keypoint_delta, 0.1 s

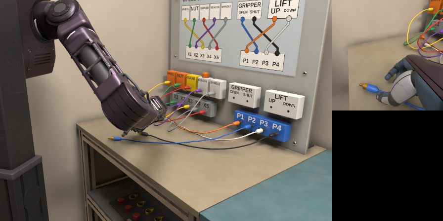R -144 371 997, -65 75 8, 12 0 99, 17, tips 12 19 104, 13 60 105, 6 37 63, -8 34 56, -17 32 50. Base. Camera 408, 0 28 96, 100 -1 0

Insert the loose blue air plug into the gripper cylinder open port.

R482512502499500496501500505t500500500i500500501m500500500r500500501l500500500 B500500500
